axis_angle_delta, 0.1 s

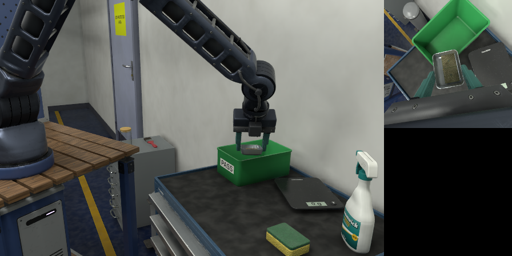R 761 287 141, -21 35 -91, 85 53 0, 62. Camera 1166 -554 473, -57 77 -29, 81 59 0

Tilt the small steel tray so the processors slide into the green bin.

position: 0.0 3.4 -0.1; rotation: -0.47 -0.34 0.81 10.8; gripper: 5.2
